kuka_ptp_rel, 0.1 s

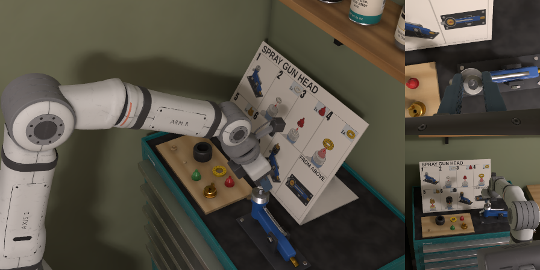R joints 16 12 106 0 36 0, 597 -158 152, 41 -13 -90, -28 -96 0, 24. Torso joints 503. Camera -67 -661 980, 52 56 -65, 73 -68 1

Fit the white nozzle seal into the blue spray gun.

PTP_REL {A1 -0.17, A2 0.33, A3 0.17, A4 -0.14, A5 -0.49, A6 0.27}
GRIP(20.1)
